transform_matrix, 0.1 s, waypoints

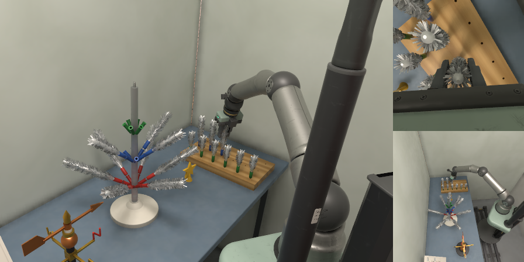R 768 -91 110, 26 2 -97, 10 -99 0, 31. Base. Camera -441 520 787, 83 -33 -45, -33 -94 8
matrix: 0.961 0.103 0.258 0.768 0.101 -0.995 0.023 -0.091 0.259 0.004 -0.966 0.110; gripper: 0.031
base: 0.000 0.000 0.000

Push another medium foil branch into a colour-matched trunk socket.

matrix: 0.960 0.104 0.259 0.768 0.101 -0.995 0.022 -0.090 0.260 0.005 -0.966 0.142; gripper: 0.028
